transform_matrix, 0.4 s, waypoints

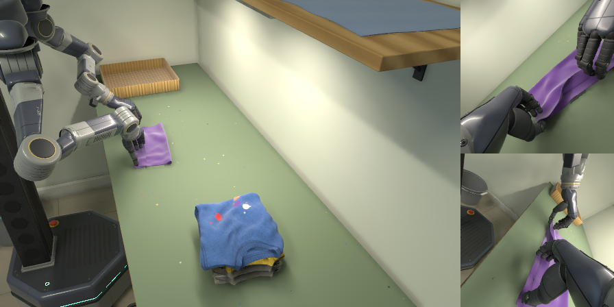R 353 -155 798, 14 0 -99, 0 100 0, 80, tips 15 -1 124, 21 94 125, 4 94 125, -13 95 122, -27 95 107. L 361 51 806, 15 -3 -99, -98 13 -15, 15, tips 15 -32 124, 21 -62 125, 4 -62 125, -12 -62 121, -27 -64 109. Base. Camera 336 -1324 1563, 26 79 -56, 95 -30 1
right matrix: -0.989 0.001 0.145 0.353 0.001 1.000 0.000 -0.155 -0.145 0.000 -0.989 0.798; gripper: 0.080; thumb: 0.015 -0.001 0.124; index: 0.021 0.094 0.125; middle: 0.004 0.094 0.125; ring: -0.013 0.095 0.122; little: -0.027 0.095 0.107
left matrix: -0.137 -0.980 0.147 0.361 -0.991 0.135 -0.026 0.051 0.006 -0.149 -0.989 0.806; gripper: 0.015; thumb: 0.015 -0.032 0.124; index: 0.021 -0.062 0.125; middle: 0.004 -0.062 0.125; ring: -0.012 -0.062 0.121; little: -0.027 -0.064 0.109
base: 0.000 0.000 0.000

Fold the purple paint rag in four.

right matrix: -0.994 0.013 0.106 0.352 0.013 1.000 0.000 -0.161 -0.106 0.001 -0.994 0.830; middle: 0.004 0.095 0.125
left matrix: -0.136 -0.988 0.068 0.356 -0.991 0.136 -0.013 0.050 0.004 -0.069 -0.998 0.820; middle: 0.004 -0.062 0.126; little: -0.028 -0.064 0.109
